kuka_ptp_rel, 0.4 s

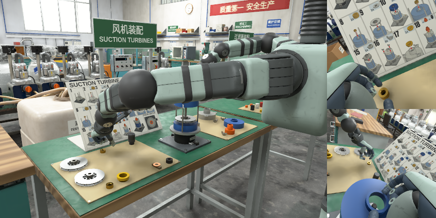R joints 110 32 69 98 32 -17 -46, 498 6 197, -30 33 -89, 73 68 0, 20, tips 14 16 91, 14 60 92, 5 37 53, -8 35 47. L joints 83 59 77 79 26 1 -51, 612 327 40, 9 -42 -90, -98 -19 -1, 16, tips 14 -20 91, 14 -59 92, 5 -36 62, -8 -34 55. Torso joints 743. Base. Camera -164 769 416, 70 -67 -26, -69 -73 1

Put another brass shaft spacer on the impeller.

R: PTP_REL {A1 -6.18, A2 -0.71, A3 -3.52, A4 -0.70, A5 -5.25, A6 4.27, A7 -3.89}
R: GRIP(4.9)
L: PTP_REL {A1 -3.24, A2 -5.90, A3 -1.17, A4 -11.25, A5 -3.76, A6 -5.00, A7 -1.25}
L: GRIP(16.1)
